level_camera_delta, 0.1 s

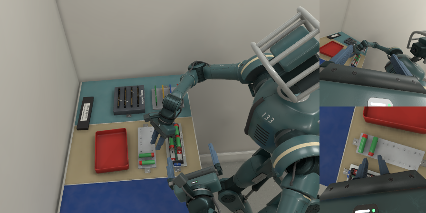R -71 1083 900, -35 91 -23, -54 0 84, 29. L 48 733 565, -9 7 99, 94 -32 11, 110. Base. Camera 1996, -3 69 72, 100 5 0

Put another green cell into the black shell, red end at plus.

R486502494500519500500 B500500500
